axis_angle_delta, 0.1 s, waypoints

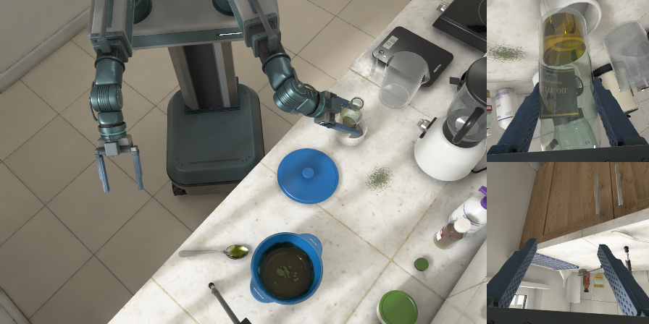R 640 -170 123, 70 -1 -71, 0 100 -1, 80. L 506 470 142, -2 77 -63, -96 15 22, 58. Camera 1115 180 1165, -44 -2 -90, 6 100 -6

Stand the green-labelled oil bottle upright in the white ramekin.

right position: 0.0 0.0 0.0; rotation: -0.33 -0.93 -0.16 0.1
left position: -2.2 1.9 0.0; rotation: 0.06 -0.64 0.76 12.8; gripper: 5.3
